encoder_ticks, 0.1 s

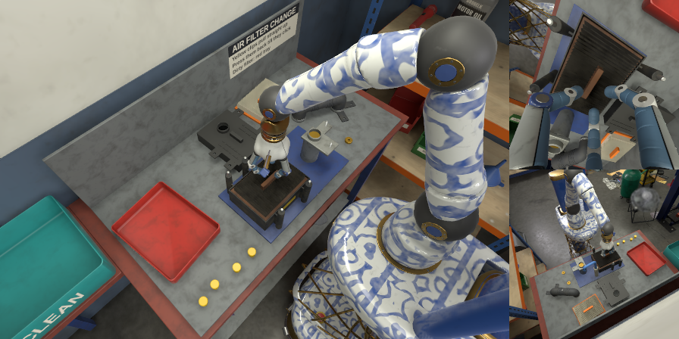R joints -2 20 11 117 -5 43 17, 449 82 988, 0 0 -100, 100 0 0, 38, tips 0 -27 147, 23 13 147, -23 13 147. Torso joints 588. Base. Camera 160 459 1725, 36 -39 -85, -73 -69 1
2021,2280,2173,3379,1986,2537,2238,38,0,-27,147,23,13,147,-23,13,147,588,0,0,2048

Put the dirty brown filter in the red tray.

2020,2286,2172,3380,1985,2532,2237,38,0,-27,147,23,14,147,-23,13,147,588,0,0,2048
